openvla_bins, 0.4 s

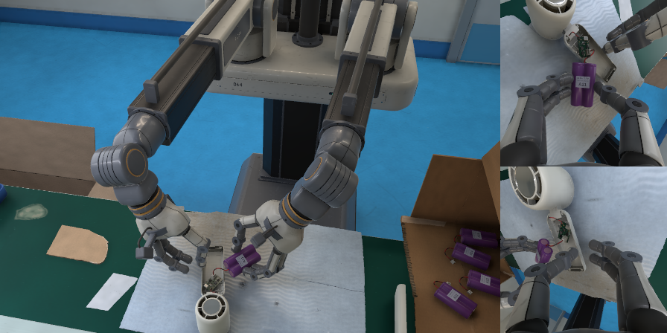R -108 176 833, 38 73 57, -91 17 39, 15, tips 0 -16 146, 12 15 147, -12 16 147. L -9 168 831, -54 60 59, -59 -77 25, 30, tips 0 23 145, 12 -23 146, -12 -25 146. Camera 1503, -1 -73 -68

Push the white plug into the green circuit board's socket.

132 133 121 120 119 109 31 128 128 128 128 128 128 128 128 128 128 128 128 128 128 128 31 128 128 128 128 128 128 128 128 128
